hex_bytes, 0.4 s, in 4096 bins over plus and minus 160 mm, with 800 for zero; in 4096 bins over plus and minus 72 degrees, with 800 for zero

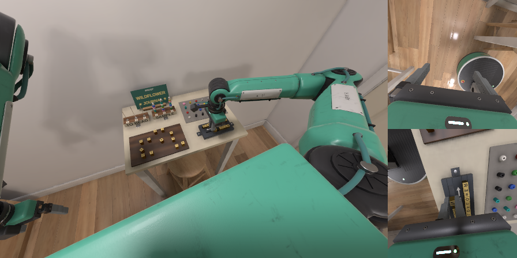R 90 497 385, 1 100 0, -34 0 94, 13. L -503 527 16, 0 100 0, 91 0 41, 110. Base. Head -24 53. Camera 560, 0 80 60, 100 0 0

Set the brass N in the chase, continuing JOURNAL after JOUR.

8017FF907800800800FFF800800800800800800000800800800800800
